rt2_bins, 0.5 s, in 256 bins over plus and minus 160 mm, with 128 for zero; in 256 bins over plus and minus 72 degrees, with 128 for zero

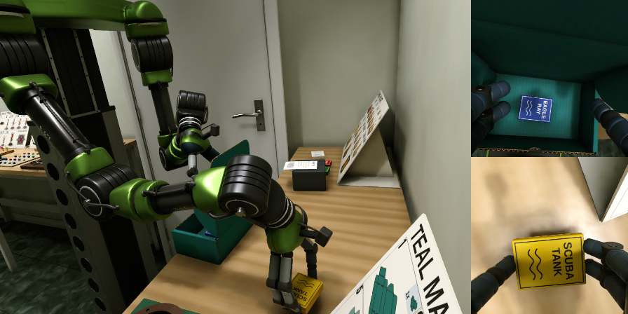R 712 -157 849, 20 -7 -98, -18 -98 4, 65, tips 0 -41 145, 12 41 146, -12 41 146. L 442 -8 966, 47 -7 -88, 3 -99 10, 81, tips 0 50 146, 12 -48 147, -12 -48 147. Base. Camera 857 -548 1247, -51 80 -31, 86 50 -13

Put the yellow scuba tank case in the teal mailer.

0 49 108 142 137 125 128 153 128 128 128 128 128 128 128 128 128 146 174 198 104 154 142 91 128 128 128 128 128 128 128 128 128 128 128 128
